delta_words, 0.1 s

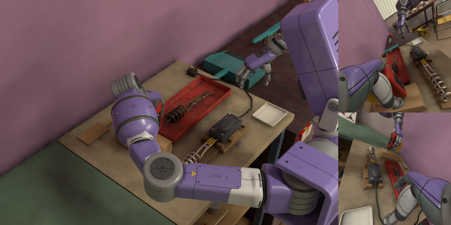R 323 943 1296, -1 100 -1, -98 -1 -18, 78, tips 15 0 124, 23 94 126, 6 94 125, -10 40 66. L -28 920 1059, 6 100 -1, -43 2 -90, 60, tips 14 -11 124, 21 -86 125, 3 -85 125, -13 -81 121. Base. Camera 1926, 1 64 77, 100 -2 0

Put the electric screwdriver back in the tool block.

R right 0 close 1t500500500i500500499m500501500r500500500 L right 0 open 1t500500500i500501500m501500500r501497501 B500500500
